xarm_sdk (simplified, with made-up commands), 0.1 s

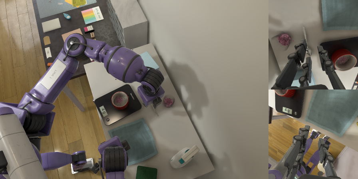R 427 27 174, -11 33 -94, 30 -89 -35, 30. L 626 206 126, -1 3 -100, -94 -35 0, 24. Camera 525 -126 1040, 4 41 -91, 98 -18 -4
right.set_servo_cartesian([426.6, 26.8, 173.6, -159.6, 0.0, 18.3])
right.set_gripper_position(201)
left.set_servo_cartesian([626.4, 205.9, 126.3, -179.8, 1.8, -69.8])
left.set_gripper_position(162)

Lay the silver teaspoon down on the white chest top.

right.set_servo_cartesian([426.6, 27.0, 173.6, -159.7, -0.1, 18.3])
left.set_servo_cartesian([614.7, 202.5, 149.3, -180.1, 1.9, -69.7])
